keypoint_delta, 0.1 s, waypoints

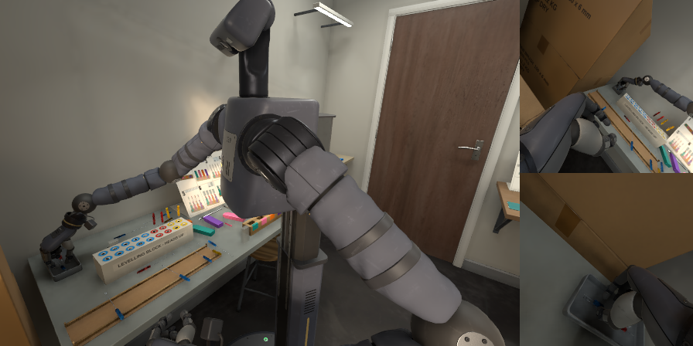R -690 573 689, -11 99 9, -63 0 -77, 7, tips 15 31 125, 15 62 125, 7 44 74, -10 40 66, -21 39 59. L -173 452 378, -18 24 95, 98 -5 20, 6, tips 15 -32 125, 15 -62 125, 7 -44 74, -10 -40 66, -21 -39 59. Base. Camera 603, 0 32 95, 100 -1 0

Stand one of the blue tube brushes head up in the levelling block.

R499464501503500503498500496t500500500i500500500m500500499r500500499l501500498 L499500499505498501496498500t500500500i500500500m500500499r500500500l500500500 B500500500
